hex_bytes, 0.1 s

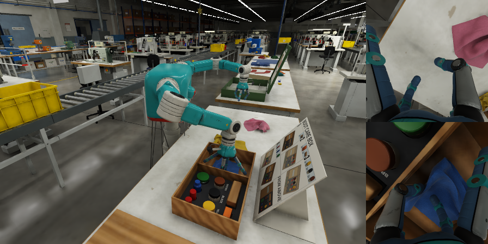R 188 577 695, -7 99 -16, 44 17 88, 20, tips 0 -17 123, 97 0 108, 0 17 124, -92 0 112. L 447 466 1394, 1 100 0, 90 -1 -44, 40, tips 0 27 124, 96 0 109, 0 -27 123, -96 0 109. Base. Camera 616, 0 43 90, 100 1 0

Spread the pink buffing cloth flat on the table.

8078047D8800800800D768008008008008008008008008007E38007DA800800800800800800AE1800800800800800800800800800800800800800800800
